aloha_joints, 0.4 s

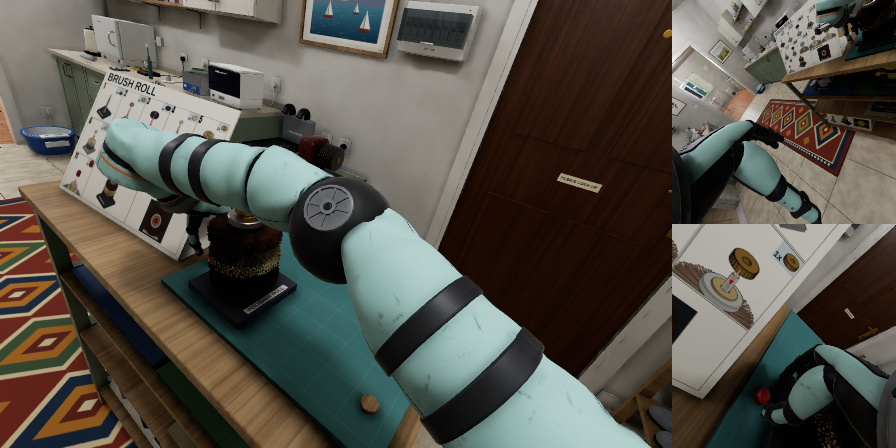R joints 126 25 -115 39 -121 116 -109, 709 -146 918, 0 0 -100, 25 -97 0, 23, tips 12 14 105, 13 64 105, 6 36 62. L joints 13 102 68 127 160 -134 102, 343 320 1100, 0 0 -100, -100 0 0, 81, tips 13 10 103, 18 -89 104, 3 -90 105. Torso joints 115. Base. Head -33 14. Camera 242 -49 1241, 70 -53 -48, -52 -84 17
[0.234, 1.782, 1.180, 2.216, 2.799, -2.345, 1.779, 1.00, 0.013, 0.010, 0.103, 0.018, -0.089, 0.104, 0.003, -0.090, 0.105, 2.207, 0.430, -2.007, 0.687, -2.107, 2.016, -1.910, 0.29, 0.012, 0.014, 0.105, 0.013, 0.064, 0.105, 0.006, 0.036, 0.062, 0.115, 0.000, 0.000, 0.000, -0.579, 0.239]

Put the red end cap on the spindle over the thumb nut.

[0.234, 1.782, 1.183, 2.215, 2.803, -2.349, 1.781, 1.00, 0.013, 0.010, 0.103, 0.018, -0.089, 0.104, 0.003, -0.090, 0.105, 2.149, 0.441, -1.935, 0.719, -2.184, 2.006, -1.861, 0.26, 0.012, 0.016, 0.105, 0.013, 0.062, 0.105, 0.006, 0.036, 0.063, 0.115, 0.000, 0.000, 0.000, -0.578, 0.239]
